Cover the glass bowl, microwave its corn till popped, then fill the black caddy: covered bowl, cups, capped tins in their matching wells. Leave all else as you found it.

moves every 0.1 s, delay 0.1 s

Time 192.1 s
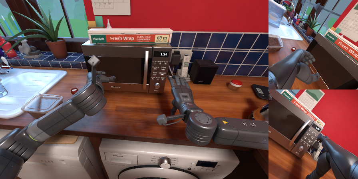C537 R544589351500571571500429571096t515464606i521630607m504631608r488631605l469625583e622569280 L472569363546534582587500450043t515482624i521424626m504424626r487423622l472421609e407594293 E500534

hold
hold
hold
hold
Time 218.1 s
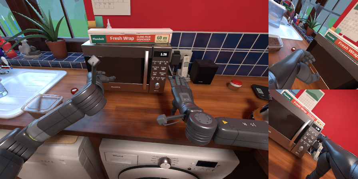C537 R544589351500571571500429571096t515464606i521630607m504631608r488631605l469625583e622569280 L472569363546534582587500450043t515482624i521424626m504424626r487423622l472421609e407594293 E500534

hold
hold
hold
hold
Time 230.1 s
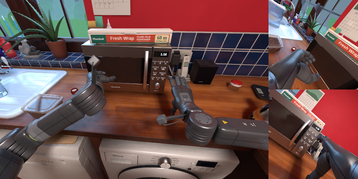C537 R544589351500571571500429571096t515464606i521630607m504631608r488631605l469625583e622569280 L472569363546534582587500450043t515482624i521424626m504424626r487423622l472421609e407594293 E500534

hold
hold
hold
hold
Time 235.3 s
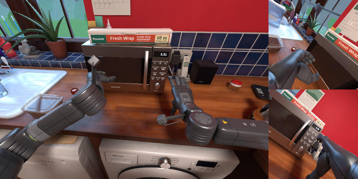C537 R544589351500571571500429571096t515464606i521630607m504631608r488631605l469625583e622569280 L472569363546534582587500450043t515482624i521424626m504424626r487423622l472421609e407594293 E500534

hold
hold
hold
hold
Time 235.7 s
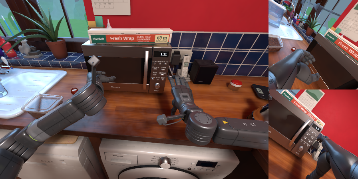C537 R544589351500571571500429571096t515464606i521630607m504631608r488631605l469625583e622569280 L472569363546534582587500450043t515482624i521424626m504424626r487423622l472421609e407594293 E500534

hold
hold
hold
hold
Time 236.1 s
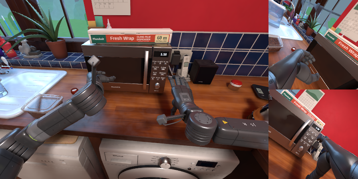C537 R544589351500571571500429571096t515464606i521630607m504631608r488631605l469625583e622569280 L472569363546534582587500450043t515482624i521424626m504424626r487423622l472421609e407594293 E500534

hold
hold
hold
hold
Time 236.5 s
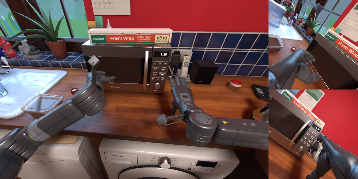C537 R544589351500571571500429571096t515464606i521630607m504631608r488631605l469625583e622569280 L472569363546534582587500450043t515482624i521424626m504424626r487423622l472421609e407594293 E500534

hold
hold
hold
hold
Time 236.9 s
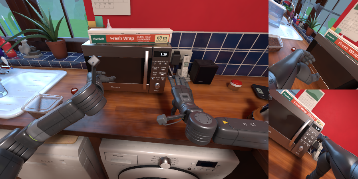C537 R544589351500571571500429571096t515464606i521630607m504631608r488631605l469625583e622569280 L472569363546534582587500450043t515482624i521424626m504424626r487423622l472421609e407594293 E500534

hold
hold
hold
hold
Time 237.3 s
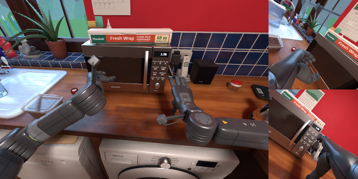C537 R544589351500571571500429571096t515464606i521630607m504631608r488631605l469625583e622569280 L472569363546534582587500450043t515482624i521424626m504424626r487423622l472421609e407594293 E500534

hold
hold
hold
hold
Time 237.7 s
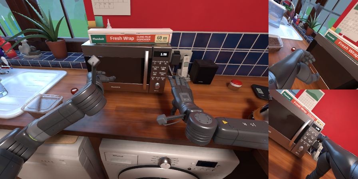C537 R544589351500571571500429571096t515464606i521630607m504631608r488631605l469625583e622569280 L472569363546534582587500450043t515482624i521424626m504424626r487423622l472421609e407594293 E500534

hold
hold
hold
hold
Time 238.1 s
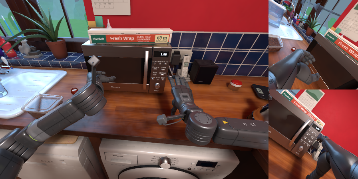C537 R544589351500571571500429571096t515464606i521630607m504631608r488631605l469625583e622569280 L472569363546534582587500450043t515482624i521424626m504424626r487423622l472421609e407594293 E500534

hold
hold
hold
hold
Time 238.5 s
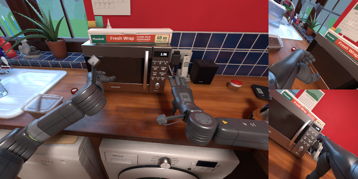C537 R544589351500571571500429571096t515464606i521630607m504631608r488631605l469625583e622569280 L472569363546534582587500450043t515482624i521424626m504424626r487423622l472421609e407594293 E500534

hold
hold
hold
hold
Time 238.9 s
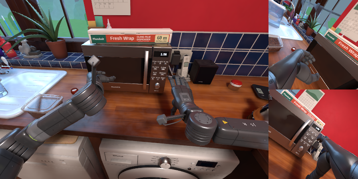C537 R544589351500571571500429571096t515464606i521630607m504631608r488631605l469625583e622569280 L472569363546534582587500450043t515482624i521424626m504424626r487423622l472421609e407594293 E500534

hold
hold
hold
hold
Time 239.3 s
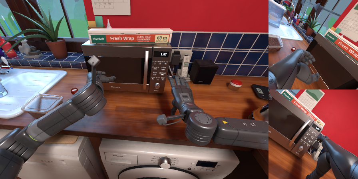C537 R544589351500571571500429571096t515464606i521630607m504631608r488631605l469625583e622569280 L472569363546534582587500450043t515482624i521424626m504424626r487423622l472421609e407594293 E500534

hold
hold
hold
hold
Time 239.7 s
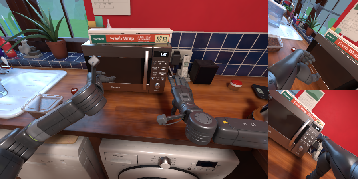C537 R544589351500571571500429571096t515464606i521630607m504631608r488631605l469625583e622569280 L472569363546534582587500450043t515482624i521424626m504424626r487423622l472421609e407594293 E500534

hold
hold
hold
hold
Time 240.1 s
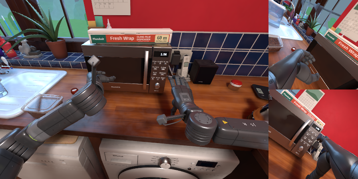C537 R544589351500571571500429571096t515464606i521630607m504631608r488631605l469625583e622569280 L472569363546534582587500450043t515482624i521424626m504424626r487423622l472421609e407594293 E500534

hold
hold
hold
hold
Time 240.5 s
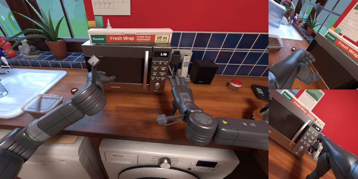C537 R544589351500571571500429571096t515464606i521630607m504631608r488631605l469625583e622569280 L472569363546534582587500450043t515482624i521424626m504424626r487423622l472421609e407594293 E500534

hold
hold
hold
hold
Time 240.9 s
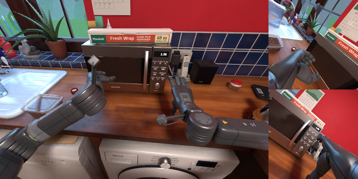C537 R544589351500571571500429571096t515464606i521630607m504631608r488631605l469625583e622569280 L472569363546534582587500450043t515482624i521424626m504424626r487423622l472421609e407594293 E500534

hold
hold
hold
hold
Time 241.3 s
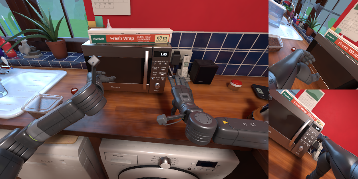C537 R544589351500571571500429571096t515464606i521630607m504631608r488631605l469625583e622569280 L472569363546534582587500450043t515482624i521424626m504424626r487423622l472421609e407594293 E500534

hold
hold
hold
hold
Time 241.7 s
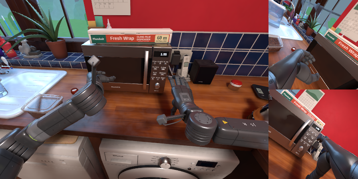C537 R544589351500571571500429571096t515464606i521630607m504631608r488631605l469625583e622569280 L472569363546534582587500450043t515482624i521424626m504424626r487423622l472421609e407594293 E500534

hold
hold
hold
hold
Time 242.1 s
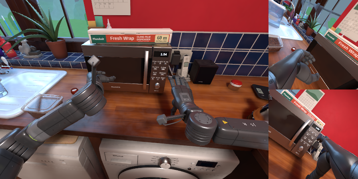C537 R544589351500571571500429571096t515464606i521630607m504631608r488631605l469625583e622569280 L472569363546534582587500450043t515482624i521424626m504424626r487423622l472421609e407594293 E500534

hold
hold
hold
hold
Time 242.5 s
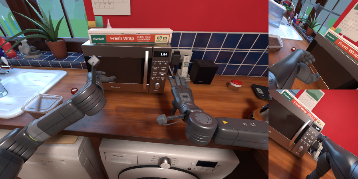C537 R544589351500571571500429571096t515464606i521630607m504631608r488631605l469625583e622569280 L472569363546534582587500450043t515482624i521424626m504424626r487423622l472421609e407594293 E500534

hold
hold
hold
hold
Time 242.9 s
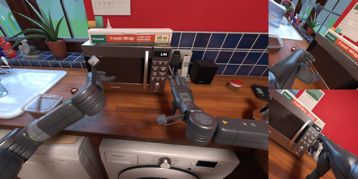C537 R544589351500571571500429571096t515464606i521630607m504631608r488631605l469625583e622569280 L472569363546534582587500450043t515482624i521424626m504424626r487423622l472421609e407594293 E500534

hold
hold
hold
hold
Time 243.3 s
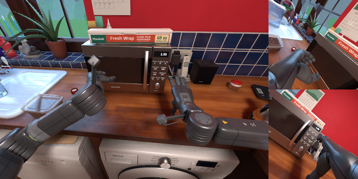C537 R544589351500571571500429571096t515464606i521630607m504631608r488631605l469625583e622569280 L472569363546534582587500450043t515482624i521424626m504424626r487423622l472421609e407594293 E500534

hold
hold
hold
hold
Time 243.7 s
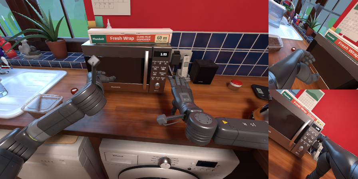C537 R544589351500571571500429571096t515464606i521630607m504631608r488631605l469625583e622569280 L472569363546534582587500450043t515482624i521424626m504424626r487423622l472421609e407594293 E500534

hold
hold
hold
hold
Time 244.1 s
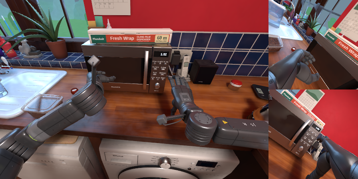C537 R544589351500571571500429571096t515464606i521630607m504631608r488631605l469625583e622569280 L472569363546534582587500450043t515482624i521424626m504424626r487423622l472421609e407594293 E500534

hold
hold
hold
hold
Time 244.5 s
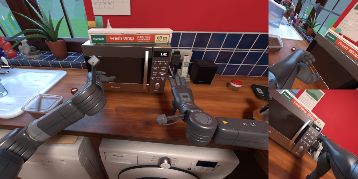C537 R544589351500571571500429571096t515464606i521630607m504631608r488631605l469625583e622569280 L472569363546534582587500450043t515482624i521424626m504424626r487423622l472421609e407594293 E500534

hold
hold
hold
hold
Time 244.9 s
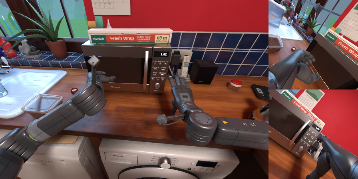C537 R544589351500571571500429571096t515464606i521630607m504631608r488631605l469625583e622569280 L472569363546534582587500450043t515482624i521424626m504424626r487423622l472421609e407594293 E500534

hold
hold
hold
hold
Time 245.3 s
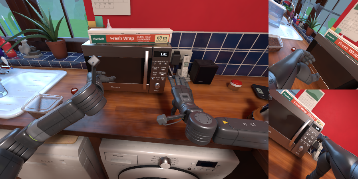C537 R544589351500571571500429571096t515464606i521630607m504631608r488631605l469625583e622569280 L472569363546534582587500450043t515482624i521424626m504424626r487423622l472421609e407594293 E500534

hold
hold
hold
hold
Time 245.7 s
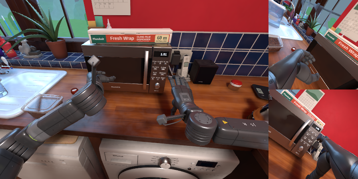C537 R544589351500571571500429571096t515464606i521630607m504631608r488631605l469625583e622569280 L472569363546534582587500450043t515482624i521424626m504424626r487423622l472421609e407594293 E500534

hold
hold
hold
hold
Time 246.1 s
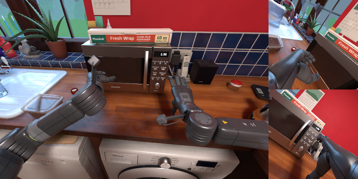C537 R544589351500571571500429571096t515464606i521630607m504631608r488631605l469625583e622569280 L472569363546534582587500450043t515482624i521424626m504424626r487423622l472421609e407594293 E500534

hold
hold
hold
hold
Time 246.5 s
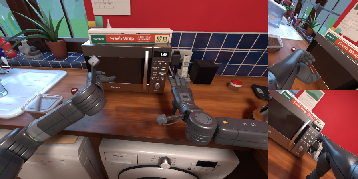C537 R544589351500571571500429571096t515464606i521630607m504631608r488631605l469625583e622569280 L472569363546534582587500450043t515482624i521424626m504424626r487423622l472421609e407594293 E500534

hold
hold
hold
hold
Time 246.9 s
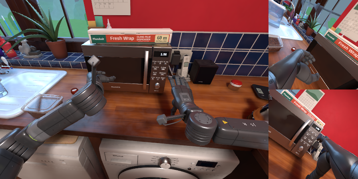C537 R544589351500571571500429571096t515464606i521630607m504631608r488631605l469625583e622569280 L472569363546534582587500450043t515482624i521424626m504424626r487423622l472421609e407594293 E500534

hold
hold
hold
hold
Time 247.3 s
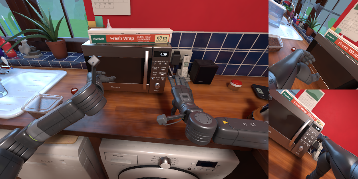C537 R544589351500571571500429571096t515464606i521630607m504631608r488631605l469625583e622569280 L472569363546534582587500450043t515482624i521424626m504424626r487423622l472421609e407594293 E500534

hold
hold
hold
hold
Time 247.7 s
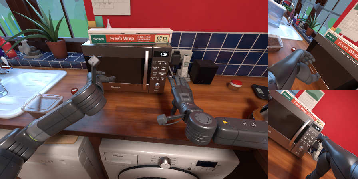C537 R544589351500571571500429571096t515464606i521630607m504631608r488631605l469625583e622569280 L472569363546534582587500450043t515482624i521424626m504424626r487423622l472421609e407594293 E500534

hold
hold
hold
hold
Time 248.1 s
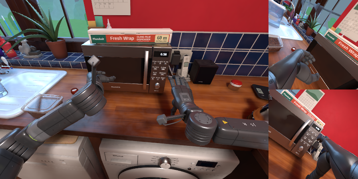C537 R544589351500571571500429571096t515464606i521630607m504631608r488631605l469625583e622569280 L472569363546534582587500450043t515482624i521424626m504424626r487423622l472421609e407594293 E500534

hold
hold
hold
hold
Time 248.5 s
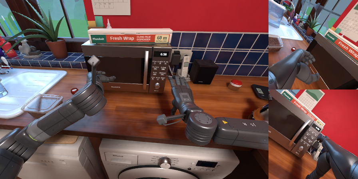C537 R544589351500571571500429571096t515464606i521630607m504631608r488631605l469625583e622569280 L472569363546534582587500450043t515482624i521424626m504424626r487423622l472421609e407594293 E500534

hold
hold
hold
hold
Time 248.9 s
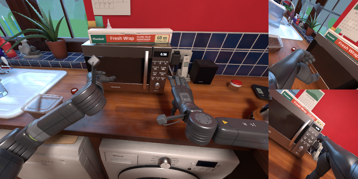C537 R544589351500571571500429571096t515464606i521630607m504631608r488631605l469625583e622569280 L472569363546534582587500450043t515482624i521424626m504424626r487423622l472421609e407594293 E500534

hold
hold
hold
hold
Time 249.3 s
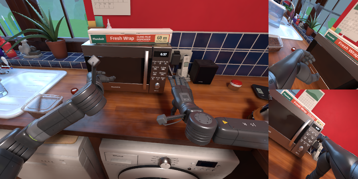C537 R544589351500571571500429571096t515464606i521630607m504631608r488631605l469625583e622569280 L472569363546534582587500450043t515482624i521424626m504424626r487423622l472421609e407594293 E500534

hold
hold
hold
hold
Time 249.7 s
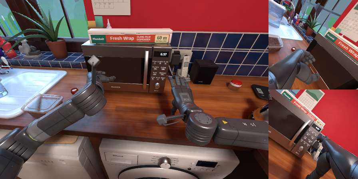C537 R544589351500571571500429571096t515464606i521630607m504631608r488631605l469625583e622569280 L472569363546534582587500450043t515482624i521424626m504424626r487423622l472421609e407594293 E500534

hold
hold
hold
hold
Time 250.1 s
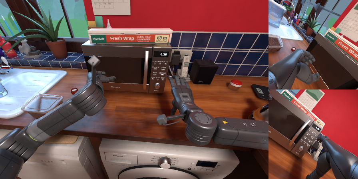C537 R544589351500571571500429571096t515464606i521630607m504631608r488631605l469625583e622569280 L472569363546534582587500450043t515482624i521424626m504424626r487423622l472421609e407594293 E500534

hold
hold
hold
hold
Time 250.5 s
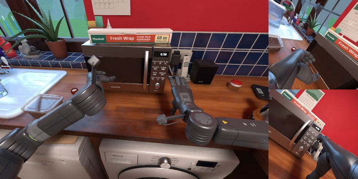C537 R544589351500571571500429571096t515464606i521630607m504631608r488631605l469625583e622569280 L472569363546534582587500450043t515482624i521424626m504424626r487423622l472421609e407594293 E500534

hold
hold
hold
hold
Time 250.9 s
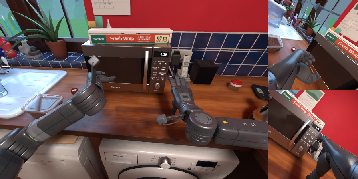C537 R544589351500571571500429571096t515464606i521630607m504631608r488631605l469625583e622569280 L472569363546534582587500450043t515482624i521424626m504424626r487423622l472421609e407594293 E500534

hold
hold
hold
hold
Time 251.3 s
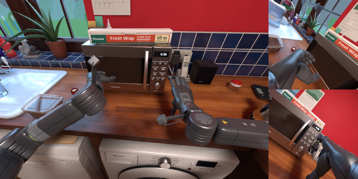C537 R544589351500571571500429571096t515464606i521630607m504631608r488631605l469625583e622569280 L472569363546534582587500450043t515482624i521424626m504424626r487423622l472421609e407594293 E500534

hold
hold
hold
hold
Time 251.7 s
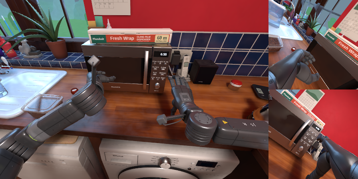C537 R544589351500571571500429571096t515464606i521630607m504631608r488631605l469625583e622569280 L472569363546534582587500450043t515482624i521424626m504424626r487423622l472421609e407594293 E500534

hold
hold
hold
hold
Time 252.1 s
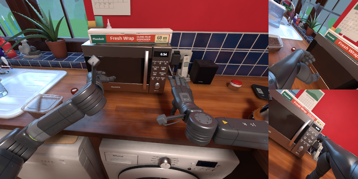C537 R544589351500571571500429571096t515464606i521630607m504631608r488631605l469625583e622569280 L472569363546534582587500450043t515482624i521424626m504424626r487423622l472421609e407594293 E500534

hold
hold
hold
hold
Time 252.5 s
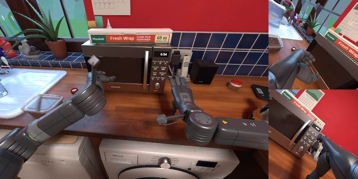C537 R544589351500571571500429571096t515464606i521630607m504631608r488631605l469625583e622569280 L472569363546534582587500450043t515482624i521424626m504424626r487423622l472421609e407594293 E500534

hold
hold
hold
hold
